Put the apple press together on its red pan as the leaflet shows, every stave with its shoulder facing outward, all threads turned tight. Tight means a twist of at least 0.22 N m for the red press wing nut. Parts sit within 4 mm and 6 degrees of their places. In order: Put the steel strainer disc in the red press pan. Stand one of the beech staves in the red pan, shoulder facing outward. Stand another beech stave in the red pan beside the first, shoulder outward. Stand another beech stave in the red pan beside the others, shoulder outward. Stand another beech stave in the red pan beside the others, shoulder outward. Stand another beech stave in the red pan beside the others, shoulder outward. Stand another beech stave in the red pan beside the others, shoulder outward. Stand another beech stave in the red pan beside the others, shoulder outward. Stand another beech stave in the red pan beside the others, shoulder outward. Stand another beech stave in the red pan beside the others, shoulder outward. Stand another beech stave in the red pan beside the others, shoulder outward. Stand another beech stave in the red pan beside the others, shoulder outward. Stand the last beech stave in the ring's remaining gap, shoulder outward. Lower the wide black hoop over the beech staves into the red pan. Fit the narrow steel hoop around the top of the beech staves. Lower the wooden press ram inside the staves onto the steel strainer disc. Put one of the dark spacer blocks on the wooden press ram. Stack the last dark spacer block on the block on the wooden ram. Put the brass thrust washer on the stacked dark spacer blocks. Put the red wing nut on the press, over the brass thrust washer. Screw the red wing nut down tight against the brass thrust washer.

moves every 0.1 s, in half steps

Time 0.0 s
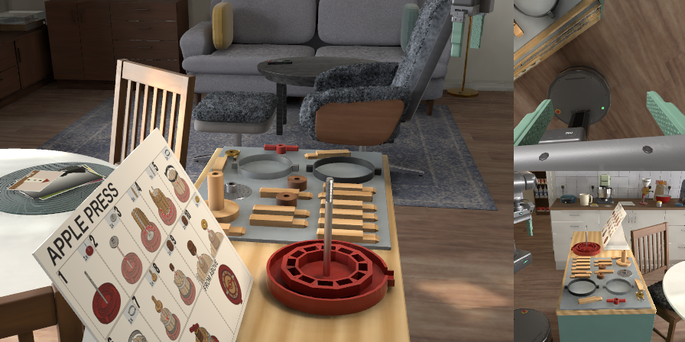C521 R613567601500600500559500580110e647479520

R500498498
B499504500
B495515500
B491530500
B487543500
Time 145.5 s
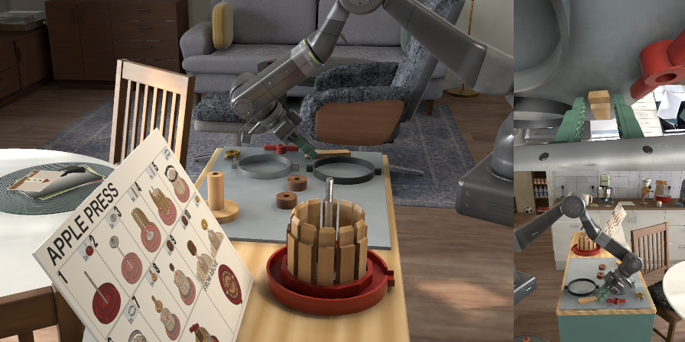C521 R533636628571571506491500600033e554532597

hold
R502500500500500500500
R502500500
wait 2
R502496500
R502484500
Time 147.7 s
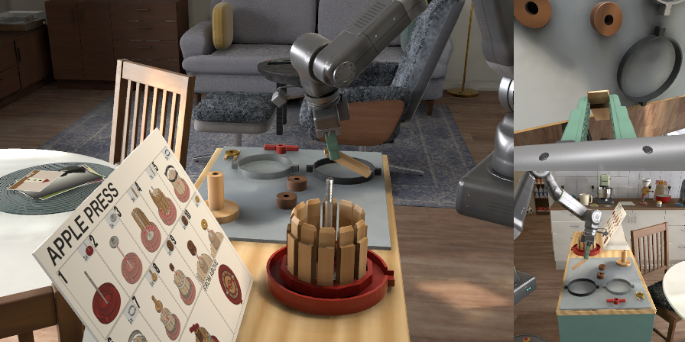C521 R539613563520594529505470595023e593494557

R515484396499500531500
R517484396499500531500
R517484396497498533500
R519484395495498533500
R521482397493498532500
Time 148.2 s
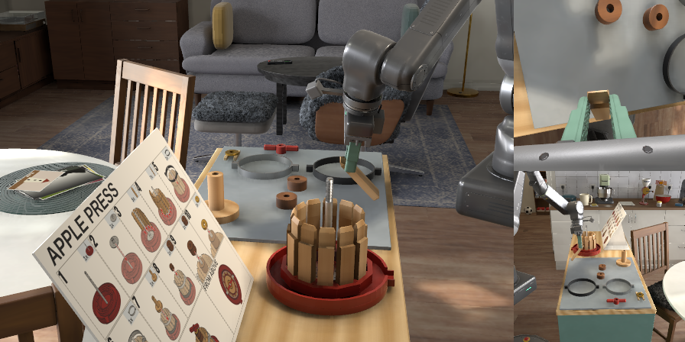C521 R543609534491596528512473596023e608489548

R521482397493498532500
R521482397492498534500
R521482395492498534500
R517482398492496536500
R514482400490496536500
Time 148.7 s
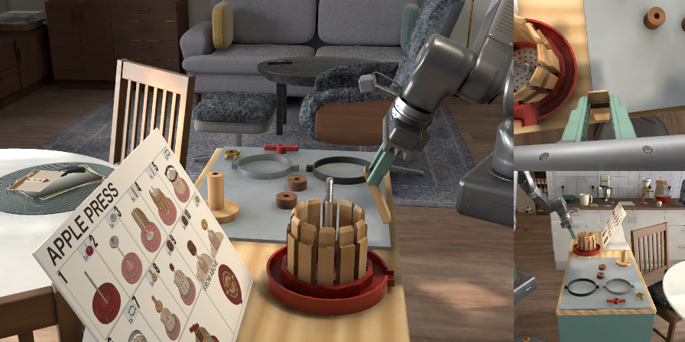C521 R548604505461589522517484597023e619489539

R510482403490496536500
R503482408490496536500
R494486414492494536500
R485492423492494534500
R476508451494496525500
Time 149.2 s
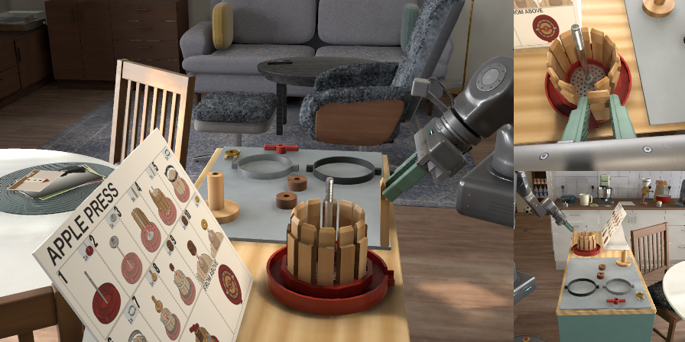C521 R548600481433573513516498599023e623494528

R468520481496498513500
R467524499
R475522506500500502500
R487514506
hold
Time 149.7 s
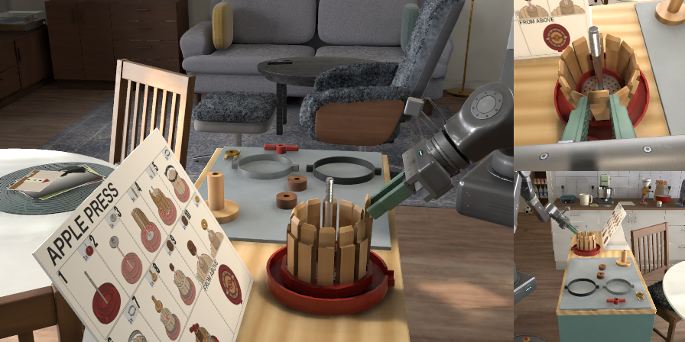C521 R542606478428569511515500599023e617498523

hold
hold
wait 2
R497500505
R497500507
hold
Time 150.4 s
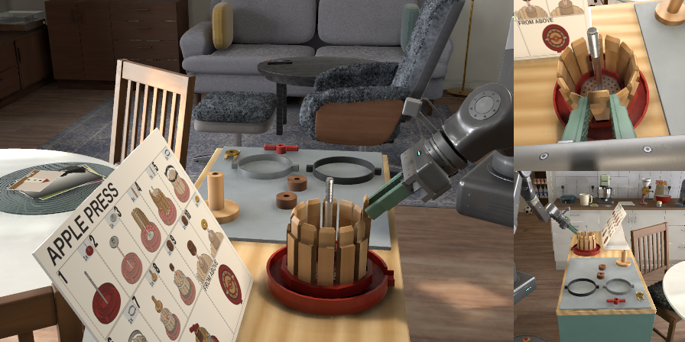C521 R542606478428569512515499599023e617498523

hold
hold
R500502502
R500506500498498500500
R502510500
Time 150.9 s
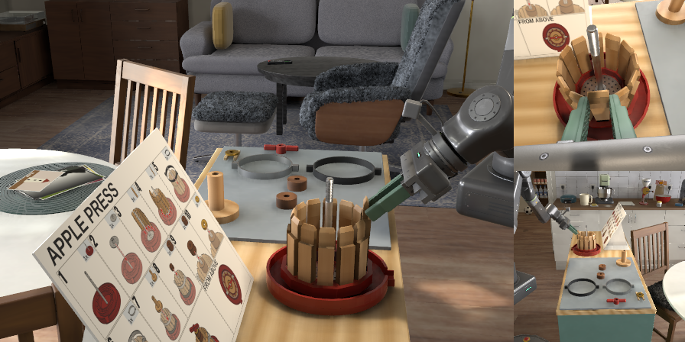C521 R542607478428569510515500599023e617499523

R500510502
R500510502
R501510504
R501510504
R498510502
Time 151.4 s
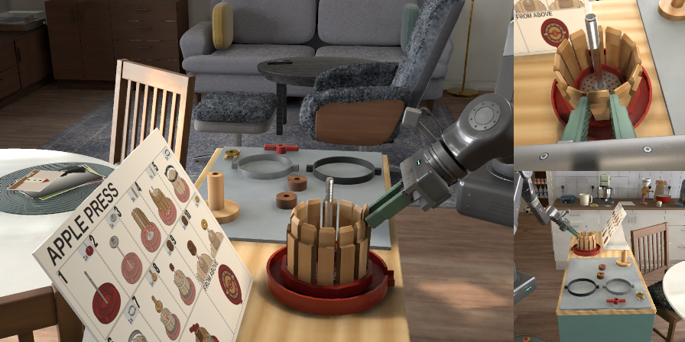C521 R542610478428569510515500599023e616500521

R498510502
R500510502
R500512502
R500512502
R501508504
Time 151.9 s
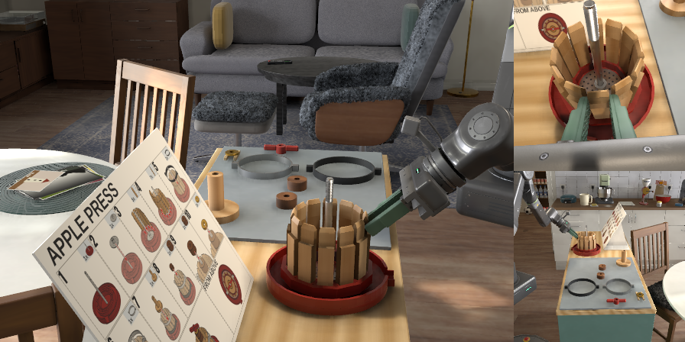C521 R542613478428569510515500599023e615502519

hold
hold
hold
R498500502500500500510
hold
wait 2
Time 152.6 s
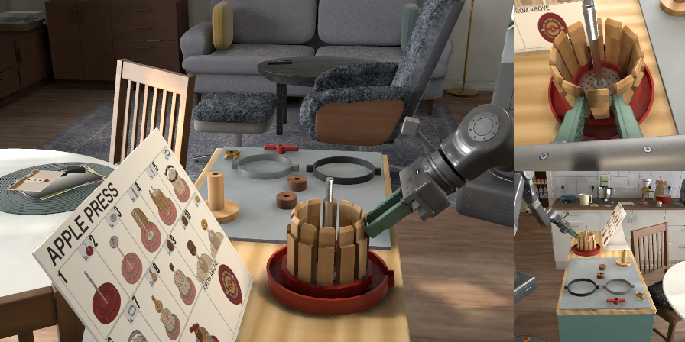C521 R542614478428568510515500599033e614502519

hold
hold
R506492501
R516484501
R526480508501500496500
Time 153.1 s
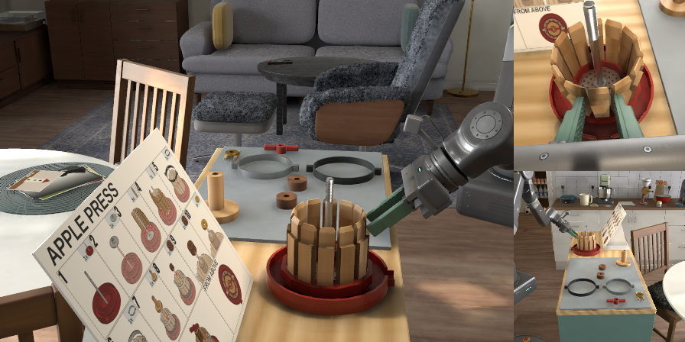C521 R543612478428568510515500599033e616501520

R532484523502500489500
R531494550503500481500
R524504579505502471500
R513510599508504464500
R500514608508504464500
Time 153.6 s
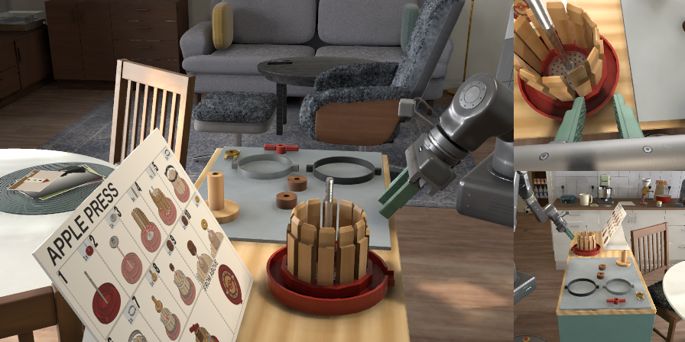C521 R550611493444581514515493599033e619493530

R490514609507506468500
R482512609505506471500
R476510608504506473500
R471510606504508475500
R471510604502508477500
